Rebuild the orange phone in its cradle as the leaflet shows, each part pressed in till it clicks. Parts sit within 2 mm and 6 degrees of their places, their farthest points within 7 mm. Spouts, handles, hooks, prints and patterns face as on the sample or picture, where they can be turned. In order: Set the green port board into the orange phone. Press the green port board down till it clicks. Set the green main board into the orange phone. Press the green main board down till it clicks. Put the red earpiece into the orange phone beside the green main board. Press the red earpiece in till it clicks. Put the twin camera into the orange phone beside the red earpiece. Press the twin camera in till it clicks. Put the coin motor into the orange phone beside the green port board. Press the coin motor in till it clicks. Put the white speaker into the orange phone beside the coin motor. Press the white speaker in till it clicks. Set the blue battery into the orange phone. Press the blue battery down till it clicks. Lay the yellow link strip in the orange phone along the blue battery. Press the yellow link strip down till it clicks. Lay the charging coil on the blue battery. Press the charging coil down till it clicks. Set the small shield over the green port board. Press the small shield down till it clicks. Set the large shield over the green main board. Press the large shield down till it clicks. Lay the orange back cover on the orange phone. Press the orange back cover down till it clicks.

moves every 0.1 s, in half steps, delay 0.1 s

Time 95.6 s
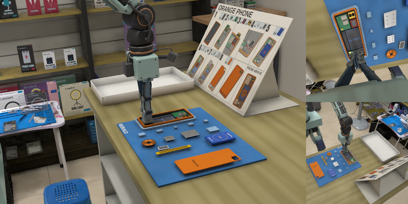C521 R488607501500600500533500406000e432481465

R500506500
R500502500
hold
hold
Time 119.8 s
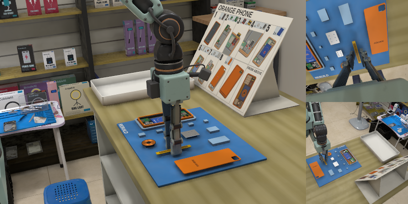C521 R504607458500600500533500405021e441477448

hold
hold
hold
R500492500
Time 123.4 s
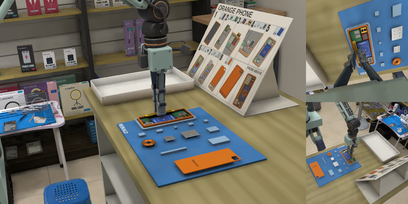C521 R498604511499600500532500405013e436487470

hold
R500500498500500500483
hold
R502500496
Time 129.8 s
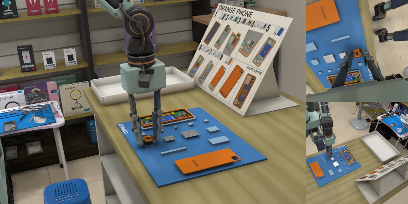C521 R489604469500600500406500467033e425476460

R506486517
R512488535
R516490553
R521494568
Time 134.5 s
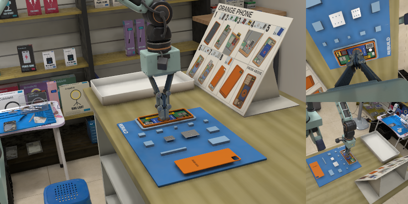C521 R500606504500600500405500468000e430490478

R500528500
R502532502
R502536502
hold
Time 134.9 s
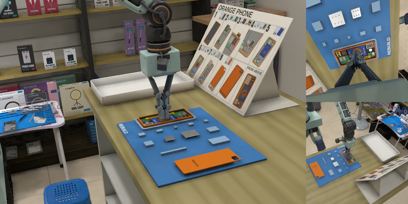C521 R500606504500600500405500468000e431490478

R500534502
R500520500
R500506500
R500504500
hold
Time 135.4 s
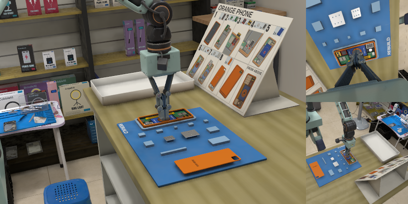C521 R500606504500600500405500468000e430490478

R500504500
hold
R500502500
R500492500
R500482498
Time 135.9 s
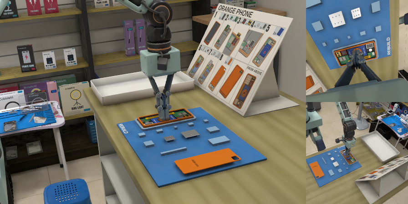C521 R500606504500600500405500468000e430490478

R501480490
R502486480500500500535
R504490459
R505492437e498482480
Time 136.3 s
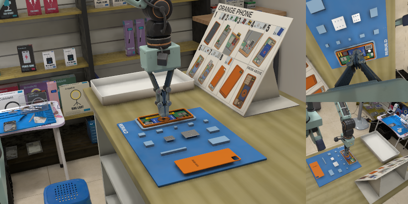C521 R500602501500600500405500468001e429488476

R505494421e501478474
R507498415
R507502419
R506506429
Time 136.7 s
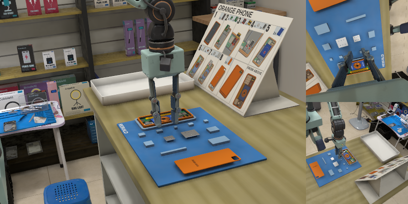C521 R502601483500600500405500468035e430483470

R505508451
R503508472
R501508488
R500506498
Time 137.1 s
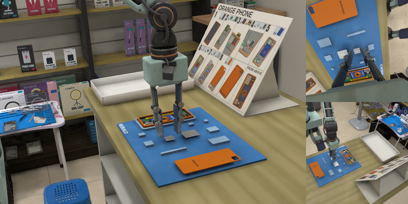C521 R502603474500600500405500468035e432481465

R500504500
hold
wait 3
R500504500
R500508498
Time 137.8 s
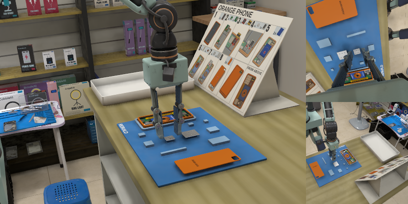C521 R502604474500600500405500468035e432481466

R500512498
R500512500500502500500
R500508500
R500506500
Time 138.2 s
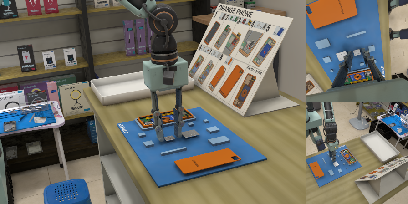C521 R502606474500600500405500468035e433482466

hold
hold
R500500500500500500487
hold
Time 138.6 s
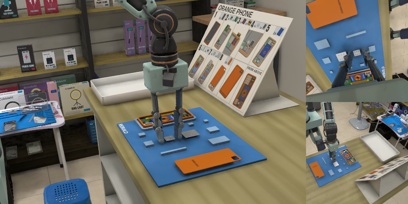C521 R502606474500600500405500469035e434483466

hold
hold
R500498500
R500490500
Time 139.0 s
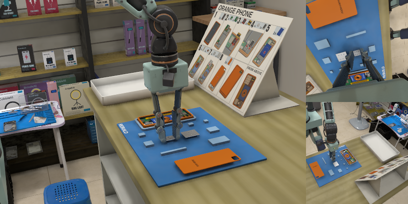C521 R502606474500600500405500469024e434483466

R500482500
R497480506
R492484517
R484488534
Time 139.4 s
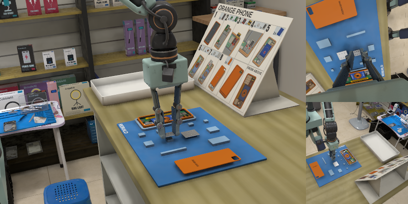C521 R502603474500600500405500469024e432481466

R475490549
R469492562
R465494570
R464498572
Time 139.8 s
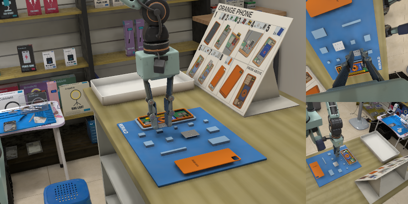C521 R497601484500600500405500469024e427481468

R463502570
R467504566
R472506555
R480508538
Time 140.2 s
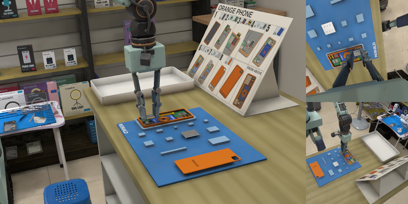C521 R489601499500600499405500469024e422482473

R488508521
R497508508
R500508502
R500506500
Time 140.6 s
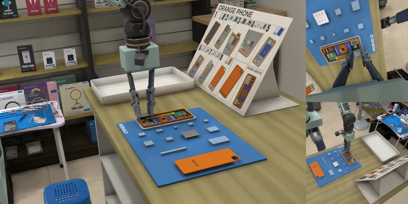C521 R486603505500600499405500469024e420484475

R500504500
R500502500500498500500
hold
hold
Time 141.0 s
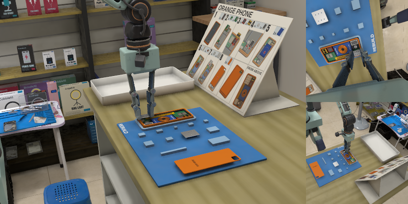C521 R486604505500600499405500468024e421484475

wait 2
R500502500
hold
R500502500
R500502500
hold
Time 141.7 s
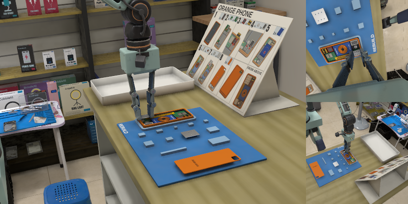C521 R486604505500600499405500468024e421484476

R500500500500500500506
hold
hold
hold
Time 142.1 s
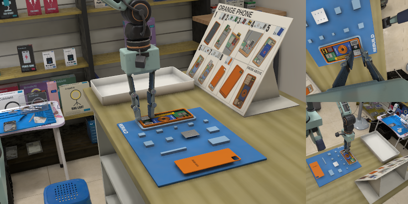C521 R486604505500600499405500468031e421484476

R500500500500500500469
hold
hold
hold
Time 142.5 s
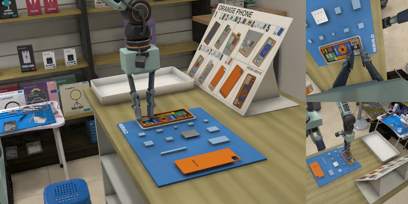C521 R486604505500600499405500468017e421484476

hold
hold
hold
R500500498
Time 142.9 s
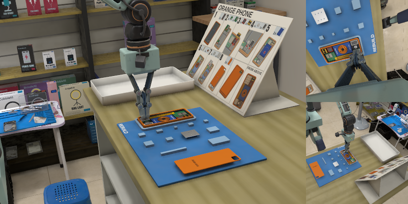C521 R486604505500600499405500468000e421484476

hold
R502500498
hold
R500506500
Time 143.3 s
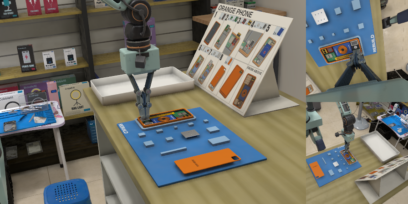C521 R486604505500600499405500468000e421484475

R500512500
R500514500
R500514502
R500520502
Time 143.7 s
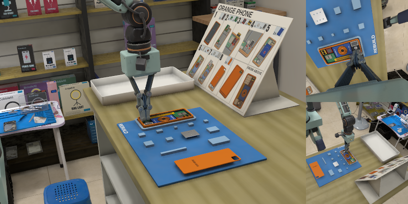C521 R487606505500600499405500468000e422485476

R502526502
R502530502
R502532502
R502534502
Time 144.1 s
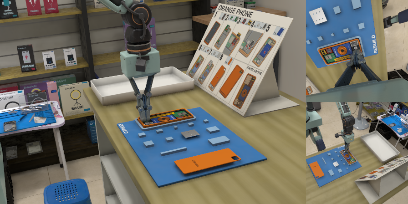C521 R487606505500600500405500468000e422485476

R502532502
R500518502
R500506500
R500502500
hold
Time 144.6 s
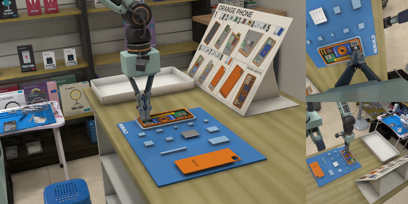C521 R487606505500600499405500468000e422485476

hold
R500492500e494500503
R502482500
R506480495
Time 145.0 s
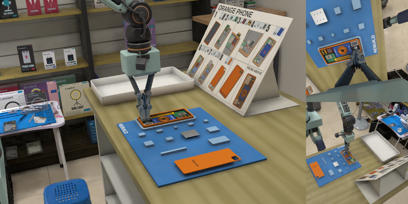C521 R487605505500600499405500468000e421485476

R515484486500500500540
R531488472500500500540
R546490459500500500540
R559492447500500500540
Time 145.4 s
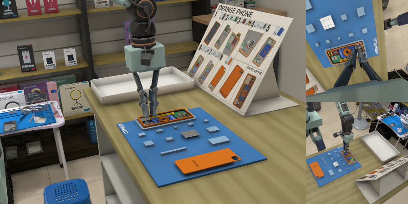C521 R491601501500600499405500468015e422484474

R564496443500500500528
R568500438
R566504441
R560506445
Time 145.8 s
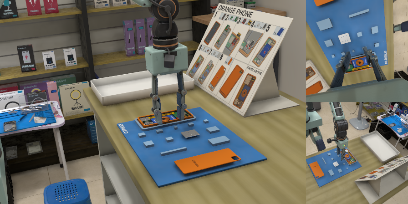C521 R506601488500600500405499468050e431485471

R551508454
R535510468
R522510481
R509508493
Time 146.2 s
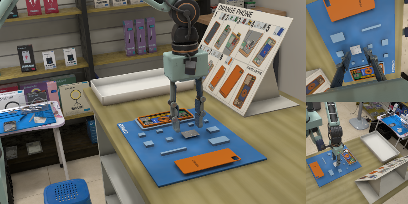C521 R515603479499600500405499468050e440488469

R502506498
R500504500
hold
hold
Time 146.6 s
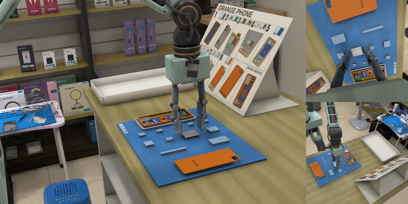C521 R516604479500600500405500468050e441489469

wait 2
R500504500
R500508500
R500510500
R500510500
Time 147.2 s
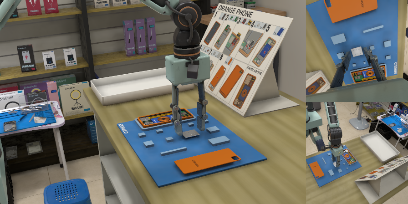C521 R516605479500600500405500468050e441489469

R500508498
R500506498
hold
hold
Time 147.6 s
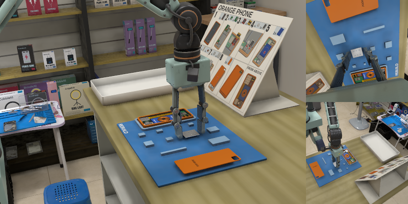C521 R516606478500600500405500468050e442490469

R500500500500500500487
hold
hold
hold
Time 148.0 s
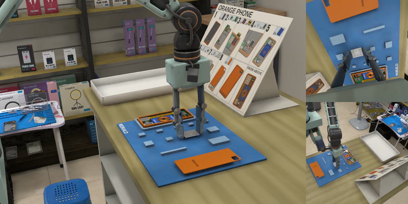C521 R516606478500600500405500468039e442490469

hold
R500496502
R500492502
R500488500
R500486500
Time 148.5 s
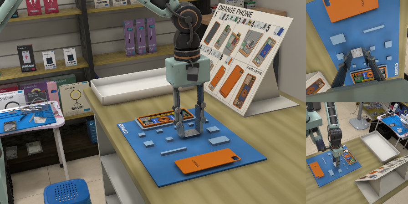C521 R516606479500600500405500468039e442490469

R499486508
R498488518
R496488535
R493490551
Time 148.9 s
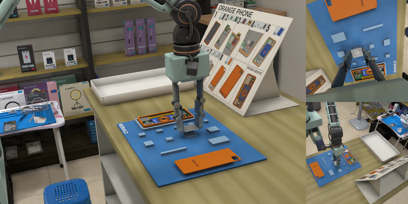C521 R516603481500600500405500468039e441489469

R491492567
R490496576
R488500578e490524535
R490502576
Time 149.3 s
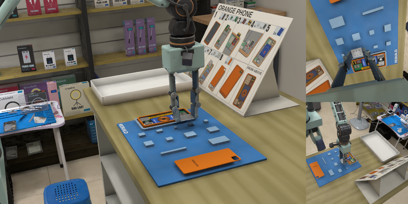C521 R514601494500600499405500468039e438491474

R491504569
R494504559
R494506541
R497508525
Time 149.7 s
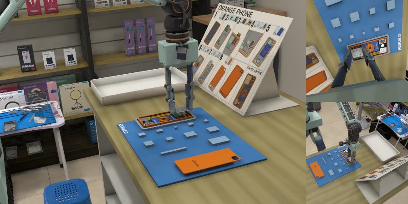C521 R512601509500600499405500468039e437497481

R499508510
R500508502
R500506500
R500504500
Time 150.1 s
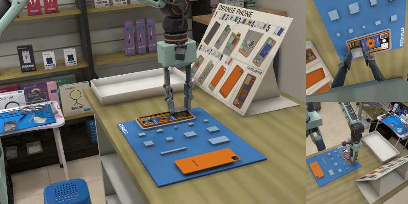C521 R512603512500600499405500468039e437498482

hold
hold
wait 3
R500502498
hold
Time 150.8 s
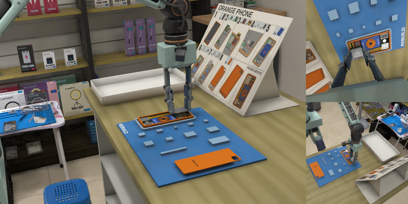C521 R512604512500600499405500468039e437499482

R500502500
R500502500
hold
R500502500500500500506
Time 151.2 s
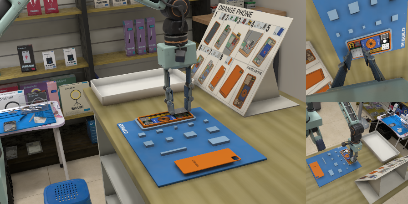C521 R512604512500600500405500468039e437499482

hold
R500500500
hold
R500500500500500500460
R500500500500500500460
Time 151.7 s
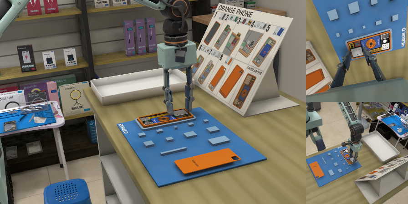C521 R512604512500600500405500468045e438499482

R500500500500500500460
R500500500500500500466
hold
hold
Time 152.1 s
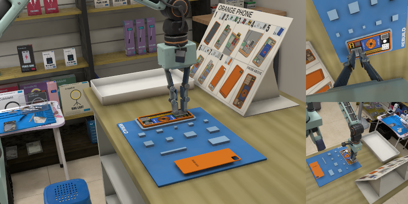C521 R512604512500600500405500468007e438499482

hold
hold
hold
hold
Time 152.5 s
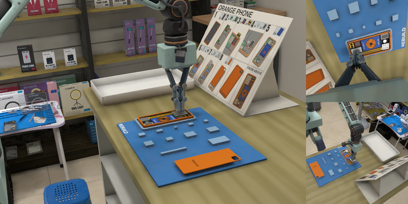C521 R512604512500600500405500468000e438499482

hold
R500506500
R500512500
R500516500
R500516500
R500522500
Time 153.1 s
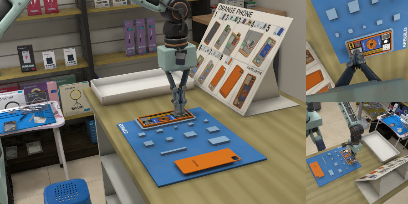C521 R512606512500600500405500468000e438499482

R502530500
R502536502498500502500
R502540502
R502542502
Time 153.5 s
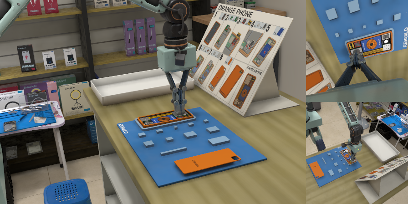C521 R512606512500600500405500468000e439500483

R502538502
R500522500
R500506500
R500504500
